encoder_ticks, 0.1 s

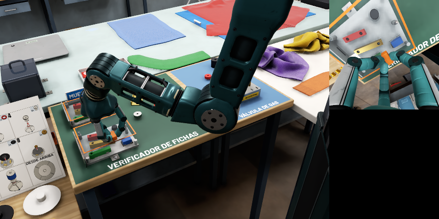R joints 1 7 104 -16 -77 -165, 464 -50 943, -7 -7 -99, -94 34 5, 8, tips 0 -8 147, 18 10 153, -7 4 148. Torso joints 813. Base. Camera 105 513 1479, 26 -77 -58, -96 -27 -6
2065,2132,3230,1871,1175,175,8,0,-8,147,18,10,153,-7,4,148,813,0,0,2048

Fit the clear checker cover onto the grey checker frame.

2065,2130,3218,1870,1188,179,11,0,5,139,-16,-9,128,15,-9,130,813,0,0,2048
